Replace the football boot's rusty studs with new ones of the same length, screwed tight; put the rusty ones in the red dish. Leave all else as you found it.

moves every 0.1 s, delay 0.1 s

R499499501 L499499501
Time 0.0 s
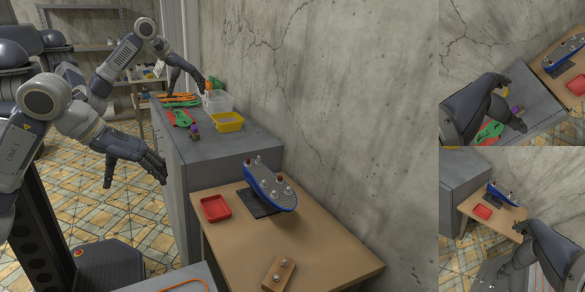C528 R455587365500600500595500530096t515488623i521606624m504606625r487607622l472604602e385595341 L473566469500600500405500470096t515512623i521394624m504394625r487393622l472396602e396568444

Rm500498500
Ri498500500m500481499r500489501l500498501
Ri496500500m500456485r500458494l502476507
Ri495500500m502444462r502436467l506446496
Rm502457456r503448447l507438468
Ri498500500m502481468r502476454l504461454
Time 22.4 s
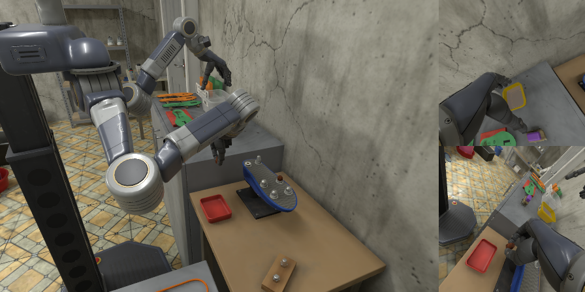C528 R500607418501600500460500592004t516534624i516559626m507545563r490543556l478541551e464575345 L500566495500600500414500448096t515512623i521394624m504394625r487393622l472396602e431568452

R488554492e474525501
R496557497e483523507
R499552500e489520509
R499544500e492516508
R498526500
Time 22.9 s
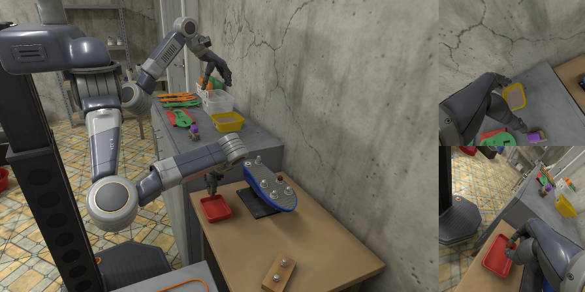C528 R496636415500600500460500592004t516534624i516559626m507545563r490543556l478541551e450588345 L500566495500600500415500448096t515512623i521394624m504394625r487393622l472396602e431568452

R498508500
R499500500
hold
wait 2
R499512501
R500524501t502516495
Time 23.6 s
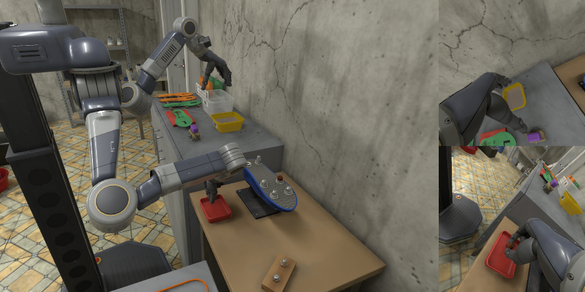C528 R496640414500600499460500592004t516534624i516559626m507545563r490543556l478541551e449590347 L500566495500600500414500448096t515512623i521394624m504394625r487393622l472396602e431568452

R500524500501500499500
R499518500t501512496i502487495
R499510500t501504499i501496499
Rt500499500i500501500
Rt501498500i500502500
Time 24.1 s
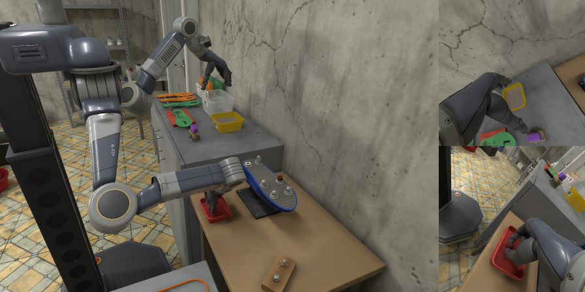C528 R496651414500600500460500592005t515533624i516560625m507545563r490543556l478541551e447594349 L500566495500600500414500448096t515512623i521394624m504394625r487393622l472396602e431568452

Rt500497500i499503500
Rt500496500i499504500
Rt500495500i500506500m500501503r500498504l500499503
Ri500505500m500499504r500499504
Rt500498500m500499508r500498507l501498506
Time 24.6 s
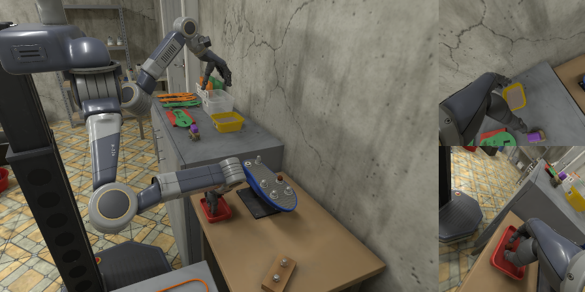C528 R496651415501600500460500592012t515528624i515565626m507545563r490542556l478541551e447594349 L500566495500600500414500448096t515512623i521394624m504394625r487393622l472396602e431568452

Rm500500505l501499503
Rm500501504r500500504
Rm500500502r500500502l500500502
Rm500500502r500500502
Rm500500502
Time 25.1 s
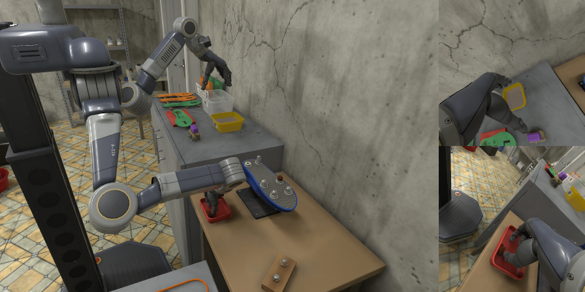C528 R496651415501600500460500592016t515526624i515568626m507544571r490541564l479539556e447594349 L500566495500600500414500448096t515512623i521394624m504394625r487393622l472396602e431568452

Rm500500502r500500502l500500502
R499497500
R499484500
R500470498m500500501e507488492
R510465488e511483490
